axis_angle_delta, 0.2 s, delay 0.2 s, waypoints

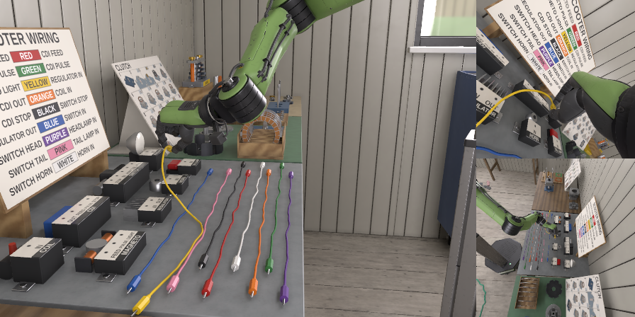R 245 -657 121, -30 -52 -80, 31 -85 44, 1, tips 14 36 124, 16 59 126, 6 45 64, -10 42 57. Base. Camera 937 -43 358, -81 -52 -28, -54 84 0

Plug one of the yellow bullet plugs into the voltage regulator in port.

position: 0.7 0.1 0.1; rotation: 0.12 -0.92 0.37 0.6; gripper: 0.0; thumb: 0.1 0.7 -0.2; index: 0.1 -0.7 -0.2; middle: 0.0 0.0 0.1; ring: 0.0 -0.1 0.1
base: 0.0 0.0 0.0
